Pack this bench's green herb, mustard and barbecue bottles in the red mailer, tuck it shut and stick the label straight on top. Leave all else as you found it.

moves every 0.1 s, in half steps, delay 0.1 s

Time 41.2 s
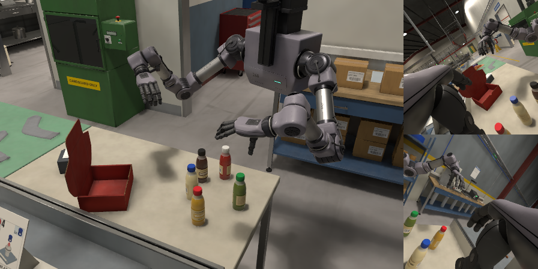C529 R451638575524589462531456416060t515509624i524584625m505584625r486584622l464585610e474656658 L527638492464589527581544462096t515512623i526395624m505394625r484394622l460398603e612656508

R500500500 L503538503517496491500t500496501i500504501m500504500r500504500l501503502
L506570505529494486500t500493501i499507501m500508500r501508500l501505503
L510598507542490481500t500492501i499507501m500510500r501510500l502508504
L513614509548488476500t500493500i499506500m500505500r500505500l501503502
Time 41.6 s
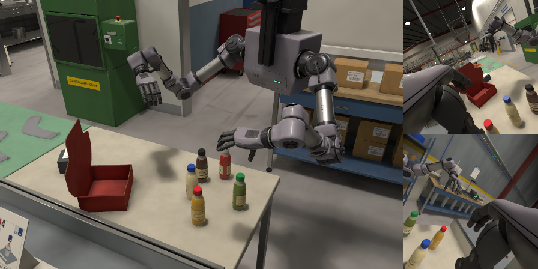C529 R451638575524589462531456416060t515509624i524584625m505584625r486584622l464585610e474656658 L529649493470587540586542472092t515507624i525400626m505399625r484400622l461402605e614659510

L515624513553486475500t500495500i500504500m500504500r500504500l501503501
L518624519551484476500t500493501i500503500
L524626524550484475500t500499500i500501500r500501500
L525622528550484475500m500501500r500501500
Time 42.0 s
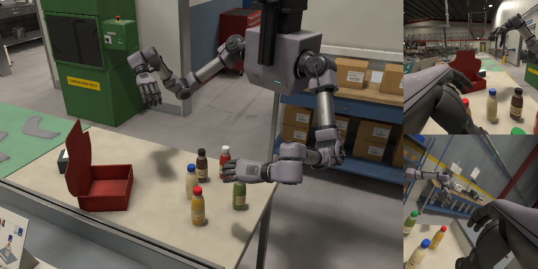C529 R451638575524589462531456416060t515509624i524584625m505584625r486584622l464585610e474656658 L533675498479570568595531497079t515499625i525406626m505405625r485405622l463409608e619667518

L528626531550482475500
L529620534547482475500
L529608534544482478500
L523580526532486483500
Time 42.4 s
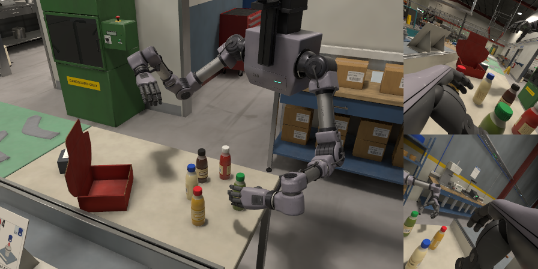C529 R451638575524589462531456416060t515509624i524584625m505584625r486584622l464585610e474656658 L538697505481548586598512515080t515500624i525406626m505405625r485405622l463410609e623674527

L515554516521492489500
L506522505
L501506501501500499500
hold
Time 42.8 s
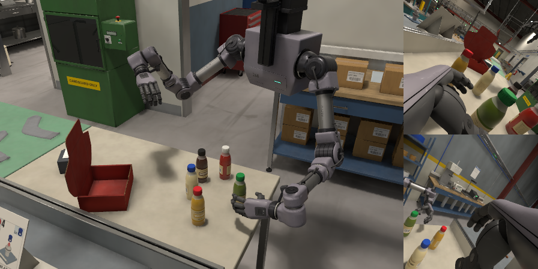C529 R451638575524589462531456416060t515509624i524584625m505584625r486584622l464585610e474656658 L542709509479534592597500523080t515500624i525406626m505405625r485405622l463410609e625677532

hold
L498504509t500497500i500501500m500502500r500502500l500502501
L494514519t500494500i500504500m500505500r500505500l501505501
L490526534m500505500
L487532547t500494500i500504500m500505500r500505500l501505500
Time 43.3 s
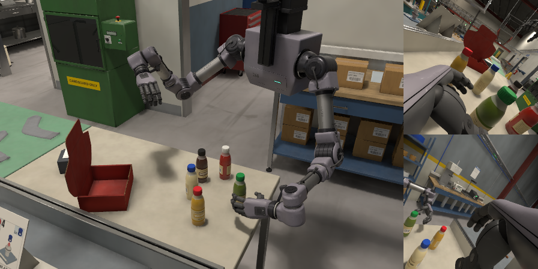C529 R451638575524589462531456416060t515509624i524584625m505584625r486584622l464585610e474656658 L541711511479534592597500523076t515498624i525407626m505407625r485407622l463412609e624678533

L488528549t500495500i500504500m500505500r500505500l501504500
L488524546t500495500i500504500m500505500r500505500l501504500
L489516539t500495500i500504500m500505500r500505500l501504500
L492510533t500495500i500504500m500505500r500505500l501504500
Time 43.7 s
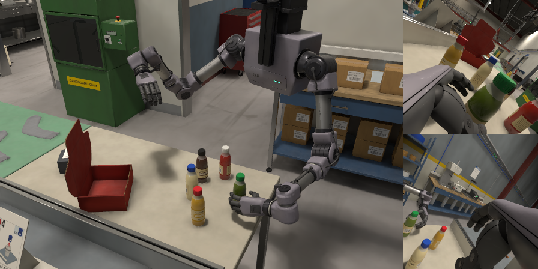C529 R451638575524589462531456416060t515509624i524584625m505584625r486584622l464585610e474656658 L539717521479534592597500523064t515492624i524412626m505414625r486414622l465418610e624682541

L495506520t500496500i500504500m500505500r500505500l501504500
L498502509t500496500i500505500m500505500r500505500l501504500
L497500503t500496500i500505500m500505500r500505500l501504500
Lt500496500i500505500m500502500r500505500l501504500
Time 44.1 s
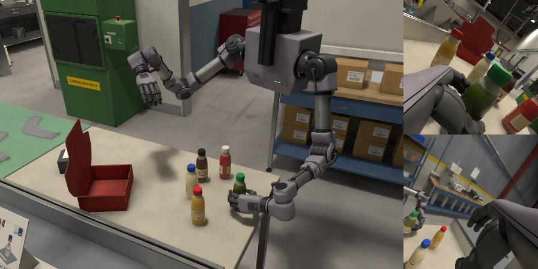C529 R451638575524589462531456416060t515509624i524584625m505584625r486584622l464585610e474656658 L537718525479534592597500523053t515486624i524417626m505419625r486420622l466423610e624683545

Lt500501500i500505500m500499500r500501500l501504500
Li500505500r500499500l501504500
Lt500499500i500501500m500501500r500501500l500499500
Lt500485498i500506499m500505499
Lt502472494i499513497m500509498r500503499
Lt503464490i499519496m500510498r500505499
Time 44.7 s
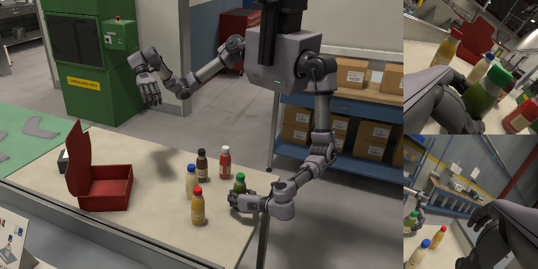C529 R451638575524589462531456416060t515509624i524584625m505584625r486584622l464585610e474656658 L537718526479534592597500523049t515485624i523422626m505421625r486422622l466427610e624684545

Lm500510498r500506499
Lt503465490i498520496m500512498l500502500
hold
hold
L500496500
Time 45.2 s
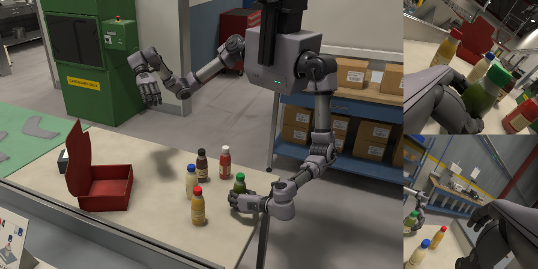C529 R451638575524589462531456416060t515509624i524584625m505584625r486584622l464585610e474656658 L537718526479534592597500523045t515483624i523424625m505422625r486422621l467427610e624684545

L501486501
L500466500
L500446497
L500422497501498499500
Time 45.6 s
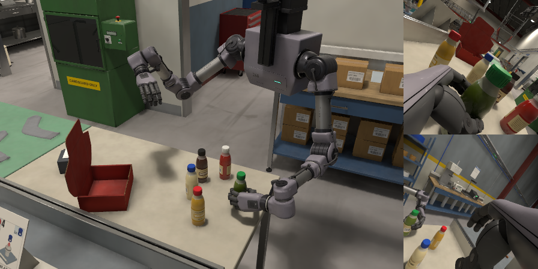C529 R451638575524589462531456416060t515509624i524584625m505584625r486584622l464585610e474656658 L537715526479534592597500523045t514483624i523424625m505422625r486422621l467428610e625683545

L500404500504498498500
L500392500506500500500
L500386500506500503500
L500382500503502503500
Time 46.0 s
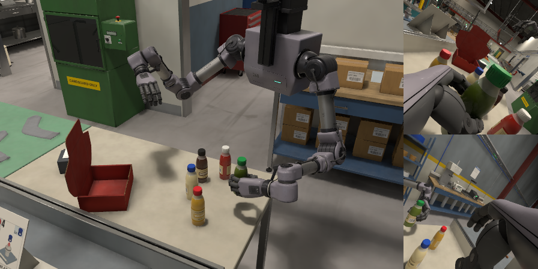C529 R451638576524589462531456416060t515509624i524584625m505584625r486584622l464585610e474656658 L537696526478533592597499524045t514483624i523424625m505422625r486422621l467428610e632681541

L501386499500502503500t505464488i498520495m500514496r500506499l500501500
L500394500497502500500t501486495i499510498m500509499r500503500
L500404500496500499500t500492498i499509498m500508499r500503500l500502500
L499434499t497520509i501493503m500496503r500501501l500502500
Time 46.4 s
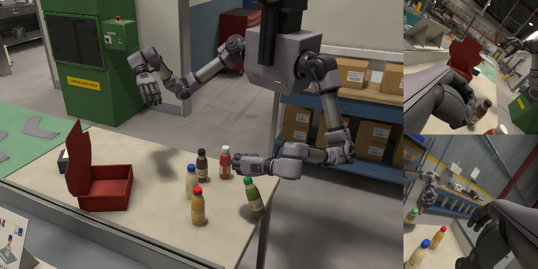C529 R451638575524589462531456416060t515509624i524584625m505584625r486584622l464585610e474656658 L538671526479533592597500522000t518450615i522442622m505437622r487428621l467428610e637675532

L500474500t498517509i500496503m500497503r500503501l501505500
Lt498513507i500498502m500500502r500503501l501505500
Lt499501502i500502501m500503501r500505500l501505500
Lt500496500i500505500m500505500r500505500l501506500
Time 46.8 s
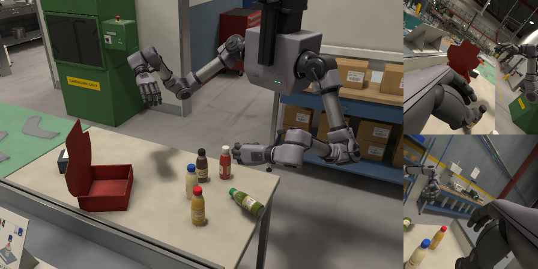C529 R451638575524589462531456416060t515509624i524584625m505584625r486584622l464585610e474656658 L537662526479534592597500523013t515465624i522438625m505436625r487431622l468433610e638672528

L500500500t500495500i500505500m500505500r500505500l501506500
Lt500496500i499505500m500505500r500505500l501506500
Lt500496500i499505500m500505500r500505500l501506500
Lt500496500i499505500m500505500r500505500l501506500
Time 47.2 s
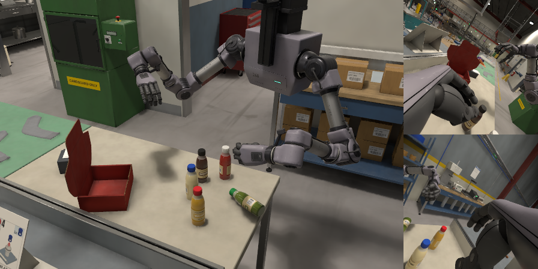C529 R451638575524589462531456416060t515509624i524584625m505584625r486584622l464585610e474656658 L537662526479534592597500523003t515461624i521443625m505442625r488437622l469440610e638672528

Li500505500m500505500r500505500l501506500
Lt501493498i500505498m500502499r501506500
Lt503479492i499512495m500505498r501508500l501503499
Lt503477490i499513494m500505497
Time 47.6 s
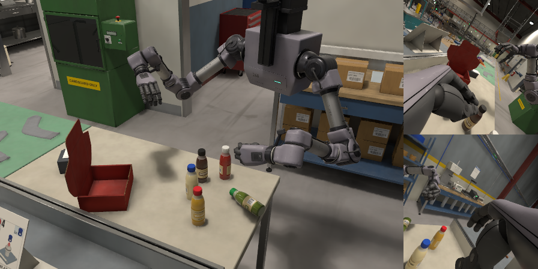C529 R451638575524589462531456416060t515509624i524584625m505584625r486584622l464585610e474656658 L537662526479534592597500523000t515458625i521448626m505448625r488443622l471446610e638672528

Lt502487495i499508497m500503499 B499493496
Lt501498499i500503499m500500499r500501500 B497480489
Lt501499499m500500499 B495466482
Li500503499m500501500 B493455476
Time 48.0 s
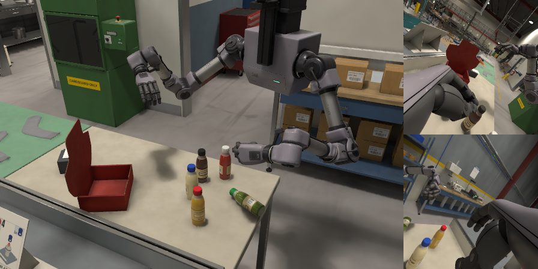C529 R449638580523589462529456415060t515509624i524584625m505584625r486584622l464585610e473656663 L535662529480534592598500521000t514455624i521447626m505448625r489450622l471448609e635672530

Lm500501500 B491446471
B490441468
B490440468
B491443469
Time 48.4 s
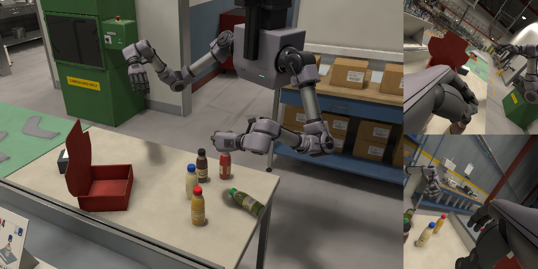C529 R433638611520589460522456413060t515509624i524584625m505584625r486584622l464585610e464656691 L514662554488534593599500513000t514457624i521447626m505448625r489449622l471448609e615672546

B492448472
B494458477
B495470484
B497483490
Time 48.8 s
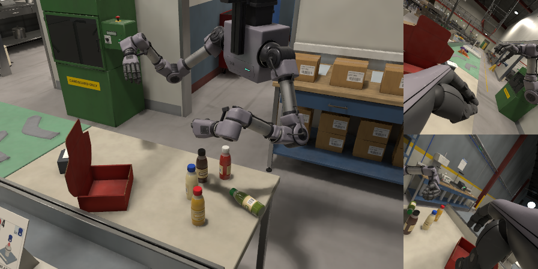C529 R420638644516589458515456411060t515509624i524584625m505584625r486584622l464585610e458656721 L496662580496534594600500505000t514457624i521447626m505448625r489449622l471448609e596672563

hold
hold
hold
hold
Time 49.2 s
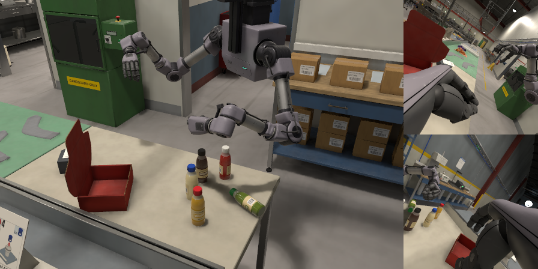C529 R418638650516589458513456411060t515509624i524584625m505584625r486584622l464585610e457656726 L493662584497534594600500503000t514457624i521447626m505448625r489449622l471448609e592672567

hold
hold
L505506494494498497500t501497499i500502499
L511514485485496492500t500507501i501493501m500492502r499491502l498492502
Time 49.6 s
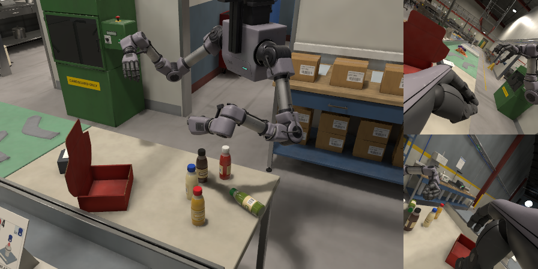C529 R418638650516589458513456411060t515509624i524584625m505584625r486584622l464585610e457656726 L493662584497534594600500503000t514457624i521447626m505448625r489449622l471448609e593672566

L520526472475492486500t500528503i502478503m500478503r498477503l496480503
L528536463466488480500t499539501i504461500m500467501r496460500l492464500
L535542456459486477500t500538499i503469500m500467499l494472498
L537546450455484475500i502480498l496480496
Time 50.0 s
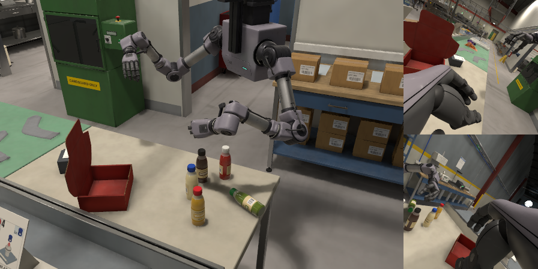C529 R418638650516589458513456411060t515509624i524584625m505584625r486584622l464585610e457656726 L497668579496550587599492510036t514479627i523427628m505428628r487428625l467428612e598669564

L540548447454482477500t501510498i501492498m500489498r499492498l498491497
L545552447454482477500m500496499l499494498
L548554447454482477500t501500500l500498499
L551556446454480480500r500499500
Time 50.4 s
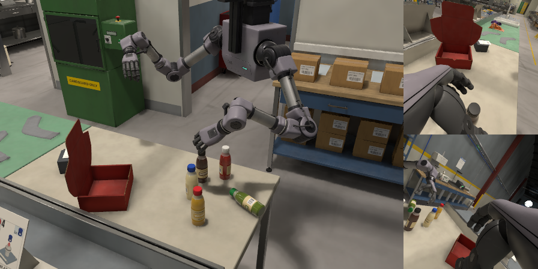C529 R418638650516589458513456411060t515509624i524584625m505584625r486584622l464585610e457656726 L506680566497577564594481527080t515501624i525406626m505406625r485407622l462408608e606665562

L558560445451480480500
L565560443450482481500l500499500
L566556441451486483500
L572556438450486481500
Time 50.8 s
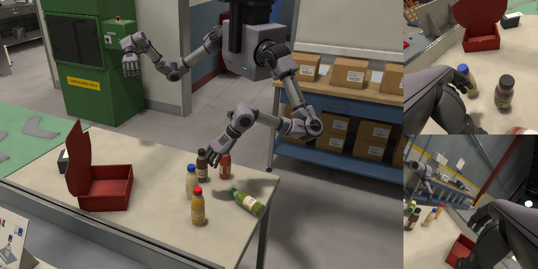C529 R418638650516589458513456411060t515509624i524584625m505584625r486584622l464585610e457656726 L518692553502594533586482548080t515501624i525406625m505406625r485406622l462407607e614667569

L576552437450488481500
L579552439450488481500
L578546438451490480500
L570540447455492481500
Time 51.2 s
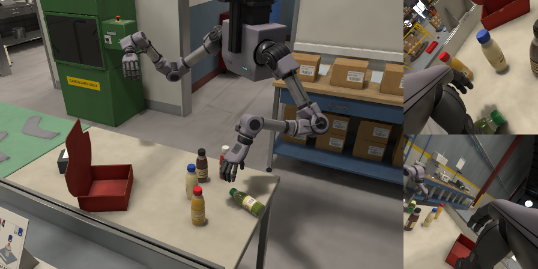C529 R418638650516589458513456411060t515509624i524584625m505584625r486584622l464585610e457656726 L534704537512599498579492561080t515501624i525406625m505406625r485406622l462406607e624668579

L553530462467496486500
L534520477480498490500
L518510486488498495500
L506504497
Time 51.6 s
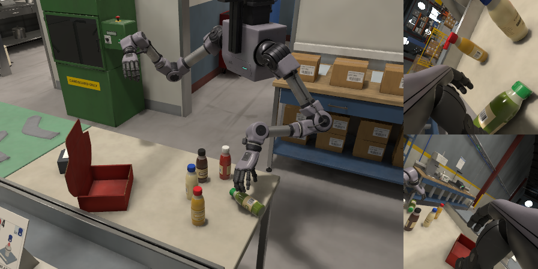C529 R419638650516589458513456411060t515509624i524584625m505584625r486584622l464585610e457656726 L546710528523594474576499565080t515501624i525406625m505406625r485406622l462406607e629668586

hold
hold
L500510500t500497500i500502500m500502500r500501500l500501500
L500524500t500494500i499506500m500505500r500505500l501503501
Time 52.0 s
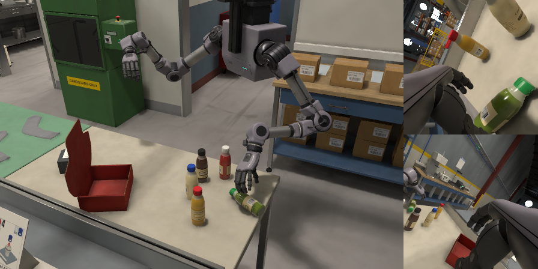C529 R418638650516589458513456411060t515509624i524584625m505584625r486584622l464585610e457656726 L546710527523593473576500565080t515501624i525406625m505406625r485406622l462406607e629669587

L500544500m500505500
L500558500t500494500i499506500m500505500r500505500l501504502
L500560500500498500500t500494500i499505500m500505500r500505500l501506501
L500556500i499505500m500505500r500505500l502508501
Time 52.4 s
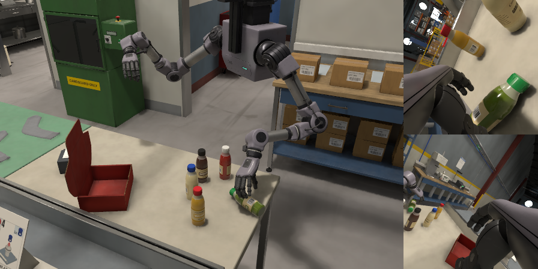C529 R418638650516589458513456411060t515509624i524584625m505584625r486584622l464585610e457656726 L546719527523593473576500565069t515495624i524412625m505411625r485410622l463410608e626673593

L500546500t500495500i499505500m500505500r500505500
L501540501t500495500i500505500m500505500r500505500l501505500
L500526500i500505500m500505500r500505500l501504500
L500514500t500496500i500505500m500505500r500505500l501504500
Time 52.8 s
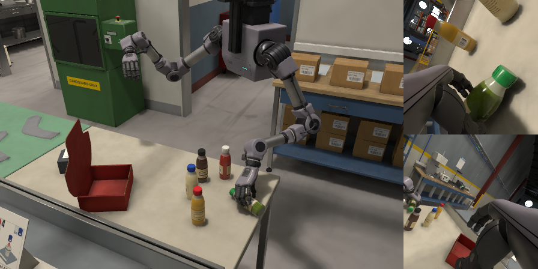C529 R418638650516589458513456411060t515509624i524584625m505584625r486584622l464585610e457656726 L546729527524593473575500566056t515489624i524418625m505417625r486416622l465418610e622677599

L500506500t500496500i500505500m500505500r500505500l501504500
Lt500496500i500501500m500500501r500505500l501504500
Lt500495500i500503500m500501500r500505500l501504500
Lt501481497i499509499m500505499
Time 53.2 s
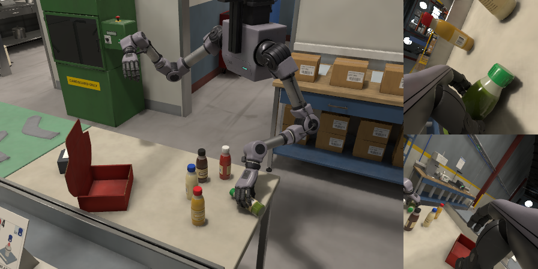C529 R418638650516589458513456411060t515509624i524584625m505584625r486584622l464585610e457656726 L546731527523593473575500566050t515486624i523422625m505421625r486423622l466423609e621678600

Lt502469492i499517497m500510497r500504499
Lt503465490i499518496m500510497r500505499
Lt503465490i498520496m500512497
Ll500502500
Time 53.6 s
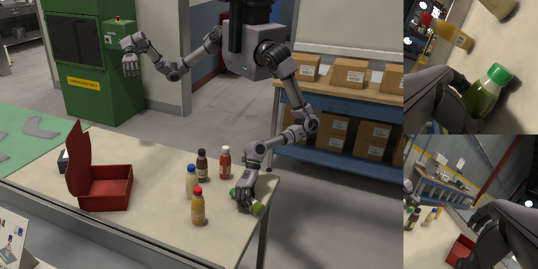C529 R418638650516589458513456411060t515509624i524584625m505584625r486584622l464585610e457656726 L546731527523593473575500566046t515483624i523423625m505421625r487423622l466426609e621678600

Li498520496
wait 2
L500494500
L500484500
L500460497
L498436496
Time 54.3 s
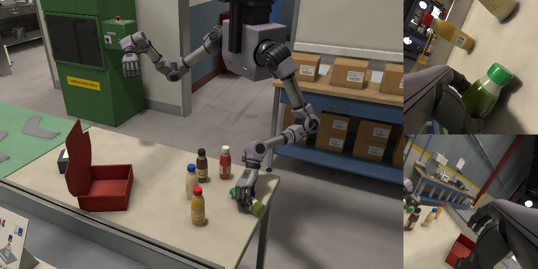C529 R418638650516589458513456411060t515509624i524584625m505584625r486584622l464585610e457656726 L547730527523593473575500566046t515483624i523423625m505421625r487423622l467428609e622678599

L491410495497500500500
L484396491494500500500
L472388483497504497500
L463382478503506494500
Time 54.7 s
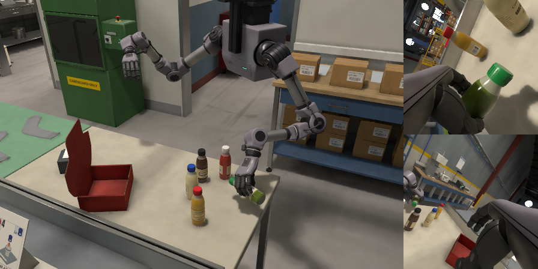C529 R418638650516589458513456411060t515509624i524584625m505584625r486584622l464585610e457656726 L545713526523593471575502566046t515483624i523423625m505421625r487423622l467428609e626673590

L459376474507504493500
L460380472511500491500
L463382475506498497500
L468390479499496504500
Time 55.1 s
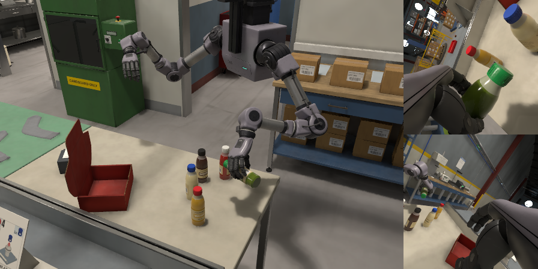C529 R418638650516589458513456411060t515509624i524584625m505584625r486584622l464585610e457656726 L537688521527593474577495564046t515483624i523423625m505421625r487423622l467428609e617666570

L480416487496496507500
L487448494495498506500
L494476497
hold
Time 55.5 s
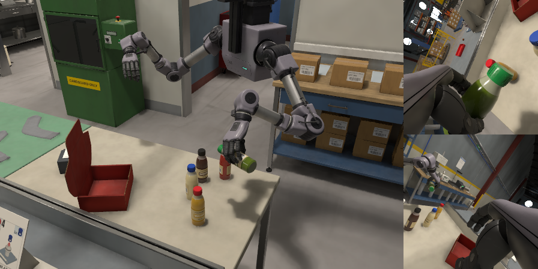C529 R418638650516589458513456411060t515509624i524584625m505584625r486584622l464585610e457656726 L532670518524593473575500566046t515483624i523423625m505421625r487423622l467428609e610661560

hold
hold
hold
hold
L500498497
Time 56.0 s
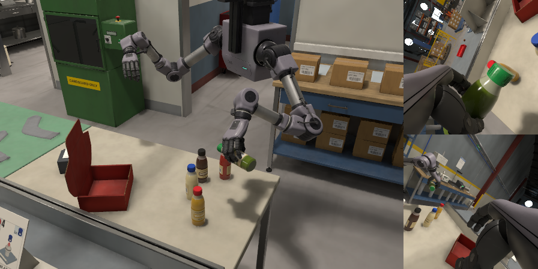C529 R418638650516589458513456411060t515509624i524584625m505584625r486584622l464585610e457656726 L532669518524593473575500566046t515483624i523423625m505421625r487423622l467428609e610662560

hold
hold
hold
B500502499
B498505494
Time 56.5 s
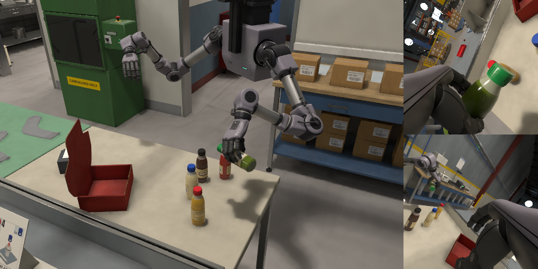C529 R418638650516589458513456411060t515509624i524584625m505584625r486584622l464585610e457656726 L531669518524593473575500566046t515483624i523423625m505421625r487423622l467428609e610661560

B496510487
B494515480
B493520474
B491525467
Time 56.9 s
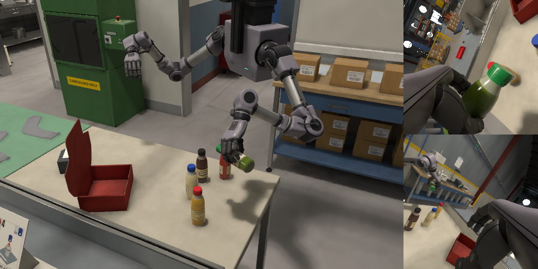C529 R421638652514589458510456411060t515509624i524584625m505584625r486584622l464585610e463656727 L530669517523593472578500563046t515483624i523423625m505421625r487423622l467428609e609661556

B490529462
B488534456
B487539449
B486543445
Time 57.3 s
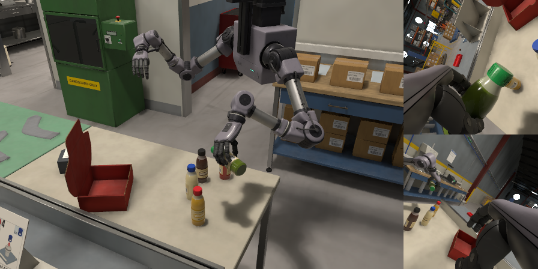C529 R430638660509589456500456410060t515509624i524584625m505584625r486584622l464585610e480656730 L522669513519593469584500554046t515483624i523423625m505421625r487423622l467428609e606661542

Lt504465490 B485546441
B484550436
B483553431
B482557427
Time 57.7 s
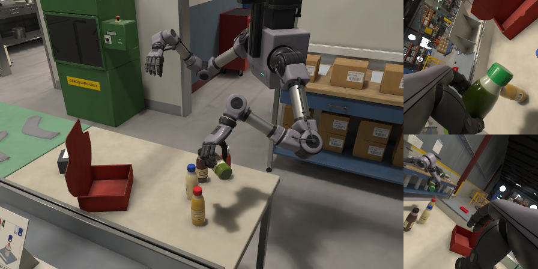C529 R445638669501589455484456412060t515509624i524584625m505584625r486584622l464585610e507656729 L510669508514593466593500538046t516483624i523423625m505421625r487424622l467428609e598662522

B482558425
B482561421
B481563418
B480565416
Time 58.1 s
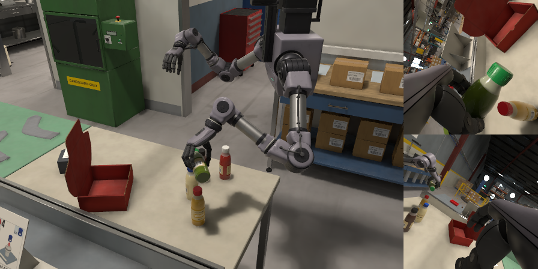C529 R467638677491589456464456418060t515509624i524584625m505584625r486584622l464585610e541656722 L494669505506593464599500516046t516483624i523423625m505421625r487424622l467428609e582662500

B480565417
B480567415
B480566416
B480565415
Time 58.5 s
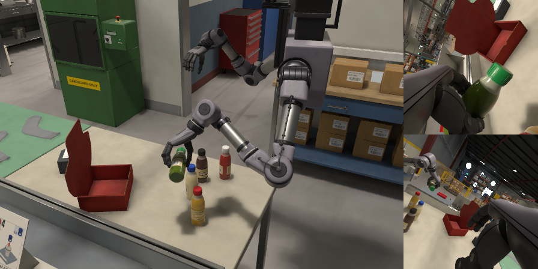C529 R493638680480589460445456429060t515509624i524584625m505584625r486584622l464585610e576656704 L475669507497593464600500491046t516483624i523423625m505421625r487424622l467428609e559662479

B481564417
B481563418
B481563419
B481560423
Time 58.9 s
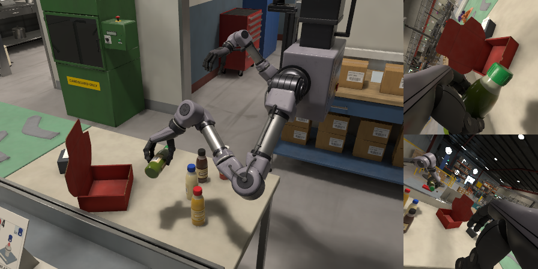C529 R519638676471589466429456446060t515509624i524584625m505584625r486584622l464585610e605656679 L458669513488593466594500466046t516483624i523423625m505421625r487424622l467428609e532662465

B482557427
B483555429
B483553431
B484548438
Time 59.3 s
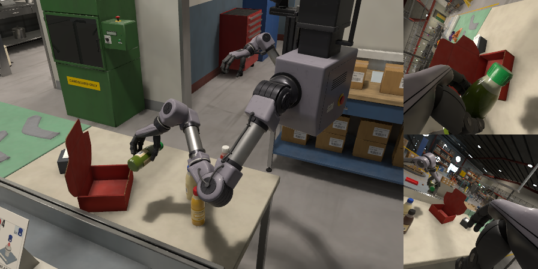C529 R540638667464589474418456463060t515509624i524584625m505584625r486584622l464585610e624656650 L444669522480593470584500445046t516483624i523423625m505421625r487424622l467428609e505662459

B485545441
B487540448
Lt502465490r500505499 B488536454
B489531459
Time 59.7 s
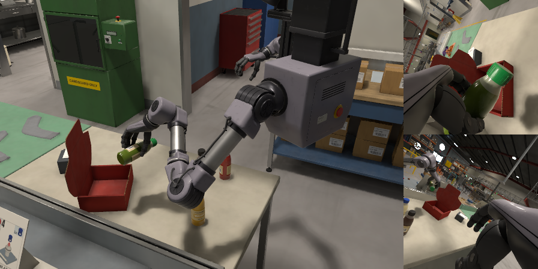C529 R555638656460589480413456478060t515509624i524584625m505584625r486584622l464585610e635656625 L435669531475593474573500431046t516483624i523423625m505421625r487424622l467428609e484662458

B491526465
B492522470
B493518477
B495513484
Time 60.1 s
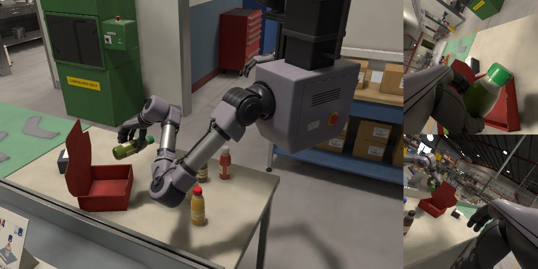C529 R563638650458589484411456487060t515509624i524584625m505584625r486584622l464585610e639656609 L430669537473593476565500424046t516483624i523423625m505421625r487424622l467428609e471661459

B497508490
hold
hold
hold
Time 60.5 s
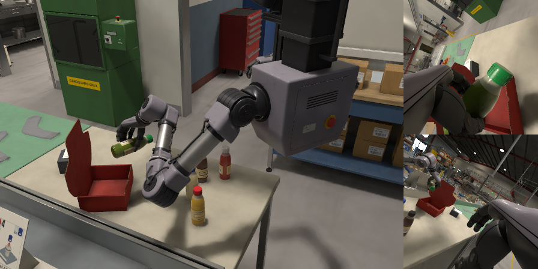C529 R566638646457589486411456491060t515509624i524584625m505584625r486584622l464585610e640656604 L428669540471593478562500422046t516483624i523423625m505421625r487424622l467428609e467661460

hold
L489510506497506497500
L475524513493514496500
L453546522487528494500
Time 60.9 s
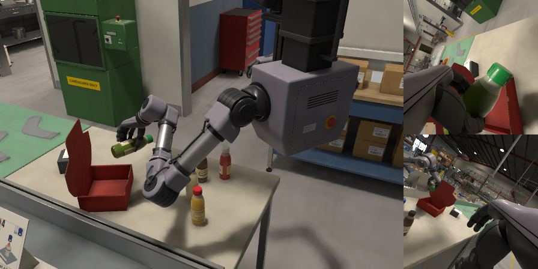C529 R566638647457589486411456491060t515509624i524584625m505584625r486584622l464585610e640656604 L428670540472593477561499420046t516483624i523423625m505421625r487424622l467428609e467661460

L436566531487542491500
L424576536493550493500
L420580535501552499500
L424578534510546501500
